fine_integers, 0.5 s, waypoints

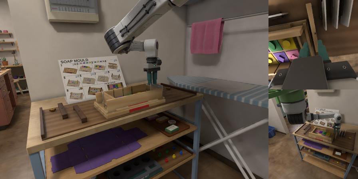R 796 -178 942, 0 0 -100, 2 -100 0, 27. Base. Camera 25 407 1162, 83 -49 -26, -52 -86 -5
79640,-17773,94185,-31367,-267,64,2721,0,0,0

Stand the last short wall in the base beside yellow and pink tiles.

79912,-18507,93213,-31402,-110,-117,2721,-4,13,-6
